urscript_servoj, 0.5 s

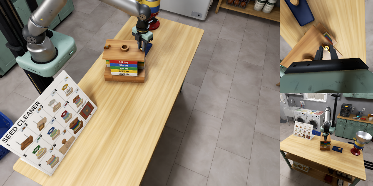R joints -25 38 -7 76 4 67 125, 607 207 223, -1 -1 -100, 95 -30 0, 22. Torso joints 527. Base. Camera 955 -620 1052, -23 53 -82, 91 41 1
servoj([-0.4290, 0.6559, -0.1209, 1.3307, 0.0696, 1.1688, 2.1796])
rq_move(203)
set_torso([0.527])
set_base([0.000, 0.000, 0.0000])

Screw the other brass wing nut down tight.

servoj([-0.4293, 0.6494, -0.1210, 1.3416, 0.0703, 1.1556, 2.1789])
rq_move(120)
set_base([0.000, 0.000, 0.0002])
